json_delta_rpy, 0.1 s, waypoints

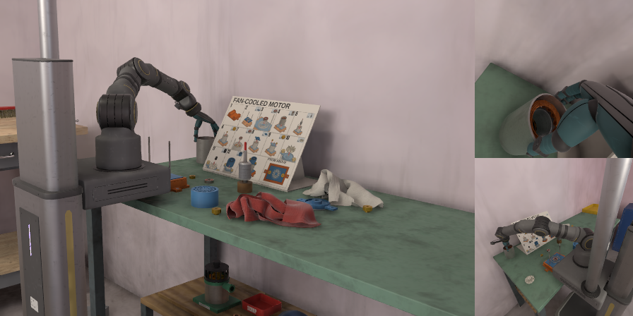R 611 265 93, -1 -1 -100, 91 -41 0, 70, tips 13 -2 105, 18 81 106, 4 81 105. Base. Camera -798 -1428 463, 67 72 -20, 73 -68 1

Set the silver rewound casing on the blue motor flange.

{"arm": {"position": {"x": -57.0, "y": 12.7, "z": 38.1}, "rotation": {"roll": 0.1, "pitch": 0.0, "yaw": -0.4}, "grip": 0.69, "thumb": {"thumb_x": 3.7, "thumb_y": 56.4, "thumb_z": -14.0}, "index": {"index_x": -1.4, "index_y": -36.8, "index_z": -3.0}, "middle": {"middle_x": 0.7, "middle_y": -23.4, "middle_z": -3.2}}, "base": {"forward": 0.1, "left": 0.0, "turn_left": 0.0}}
